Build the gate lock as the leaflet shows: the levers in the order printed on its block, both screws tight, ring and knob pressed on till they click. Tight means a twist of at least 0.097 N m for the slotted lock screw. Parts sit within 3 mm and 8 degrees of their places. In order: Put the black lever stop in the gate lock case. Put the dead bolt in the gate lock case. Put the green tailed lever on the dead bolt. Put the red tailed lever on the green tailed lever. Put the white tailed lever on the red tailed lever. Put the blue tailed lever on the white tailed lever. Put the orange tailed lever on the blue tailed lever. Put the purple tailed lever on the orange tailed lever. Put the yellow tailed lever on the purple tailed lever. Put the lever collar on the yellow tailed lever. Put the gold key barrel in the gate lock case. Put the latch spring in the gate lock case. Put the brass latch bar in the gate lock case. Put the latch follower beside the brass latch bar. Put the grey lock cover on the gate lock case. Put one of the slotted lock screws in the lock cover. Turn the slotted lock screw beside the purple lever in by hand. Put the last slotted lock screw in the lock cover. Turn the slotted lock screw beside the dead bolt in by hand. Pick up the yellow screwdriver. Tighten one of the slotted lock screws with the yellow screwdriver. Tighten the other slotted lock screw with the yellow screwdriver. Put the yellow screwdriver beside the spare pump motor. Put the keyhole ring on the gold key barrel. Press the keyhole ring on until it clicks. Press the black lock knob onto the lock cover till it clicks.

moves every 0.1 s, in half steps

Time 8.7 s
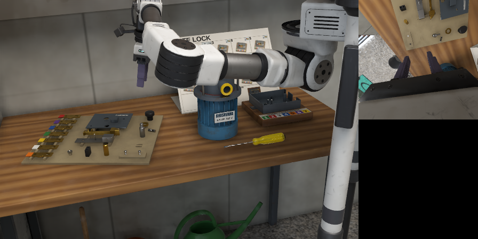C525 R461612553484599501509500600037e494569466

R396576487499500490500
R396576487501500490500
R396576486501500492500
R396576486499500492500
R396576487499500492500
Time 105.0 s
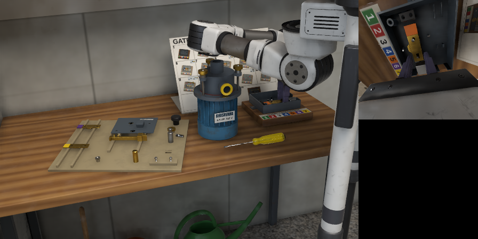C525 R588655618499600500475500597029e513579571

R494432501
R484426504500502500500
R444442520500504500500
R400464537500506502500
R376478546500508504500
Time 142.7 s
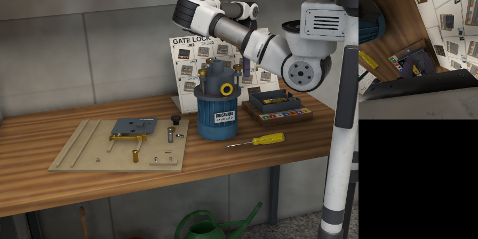C525 R551631628500600499498501600026e503558553

R378454526500496502500
R376458506
R376462488500496502500
R378468469
R382476453500496500500
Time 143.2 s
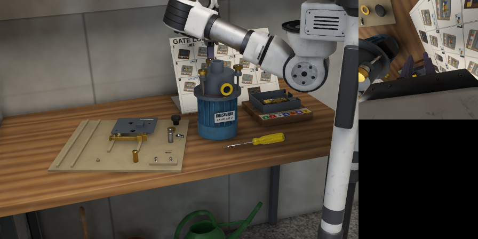C525 R518620628500600499495501600026e497556541

R390486434500496500500
R398494419500496500500
R407504408500496502500
R414512401500496502500
R424520394500496500500e488498393
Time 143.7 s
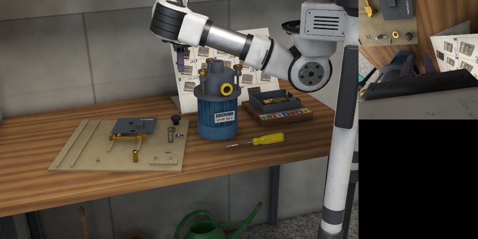C525 R491619606500600500492500600026e490557516

R431526391498496500500e494502396
R437530388498496500500e499510398
R441536388e503516397
R445540387500496500500
R449544387500496500500
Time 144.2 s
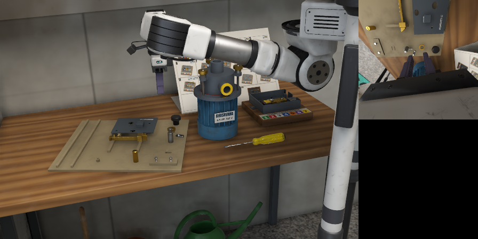C525 R475628575500600500488500599026e490559487

R451546387498496500500
R451548387498496500500
R451548387500496500500
R451546389500496500500
R454542396500496500500
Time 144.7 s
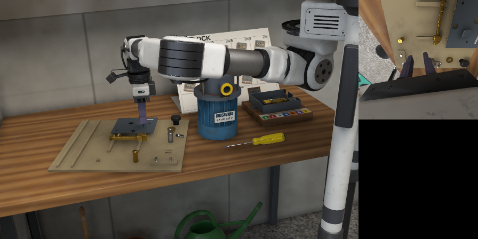C525 R462640545500600500485500599026e496566463

R460540412
R476540444498498500500
R489538477
R497524494
hold
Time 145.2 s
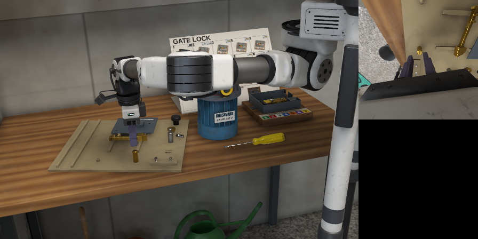C525 R456650532500600499483501599026e500571456

hold
R500500502
hold
hold
hold
R500516504502496500500
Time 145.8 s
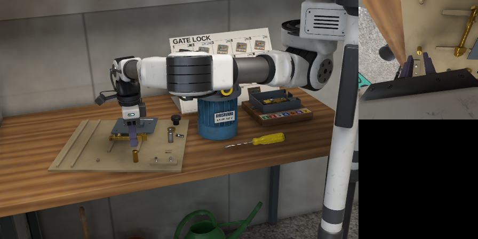C525 R456650532500600499483501599026e500571456

R501532506502492500500
R503534506500492500500
R502526504
R500520502
R500518500
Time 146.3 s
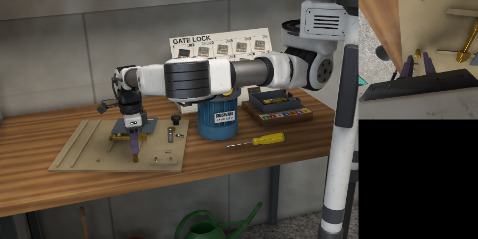C525 R457657533500600500479500598026e498575457

R500512500
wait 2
R500498500500500500474
hold
R500500500
hold
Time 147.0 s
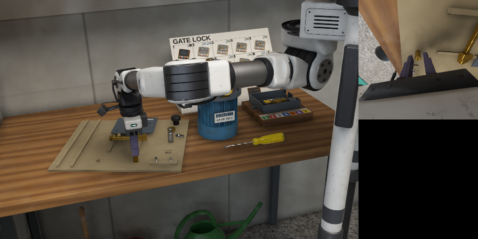C525 R457659533500600500479500598021e498576457

hold
hold
hold
hold
R500482500
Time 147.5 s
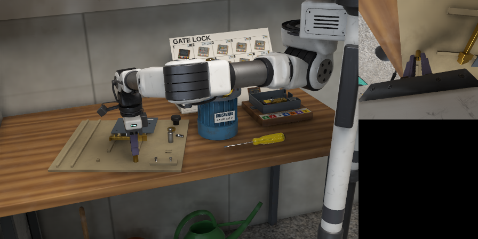C525 R457659533500600500479500598015e498576457

R500458500
R500428502
R505408509
R519406542500498500500
R533420579500496500500
